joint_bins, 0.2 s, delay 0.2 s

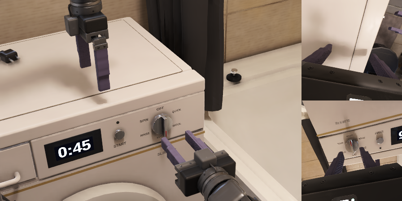R joints 6 98 37 68 58 40 29, 511 321 769, 2 100 0, -100 2 0, 46. L joints 31 5 -2 106 -19 60 -25, 388 472 899, 0 0 -100, 0 -100 0, 110. Torso joints 479. Camera 114 -462 1406, 34 78 -52, 90 -42 -5

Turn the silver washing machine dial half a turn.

131 126 127 131 128 128 127 106 128 128 128 128 128 128 128 255 128
